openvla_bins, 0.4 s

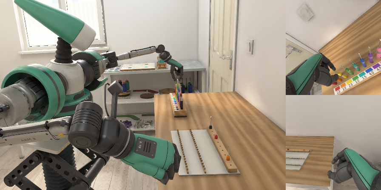R 45 158 566, 20 60 78, 96 3 -27, 13, tips 15 27 124, 15 67 126, 6 44 74, -10 41 66, -21 39 60. L 219 -102 1613, 5 96 27, -100 4 4, 4, tips 15 -33 124, 16 -60 125, 6 -43 75, -10 -41 66, -21 -39 59. Base. Camera 522, -5 -96 -28

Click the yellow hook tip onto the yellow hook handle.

128 128 128 128 128 128 36 128 128 128 128 128 128 128 128 128 128 128 128 128 128 128 129 135 130 128 128 128 10 128 128 128 128 128 128 128 128 128 128 128 128 128 128 128 128 128 128
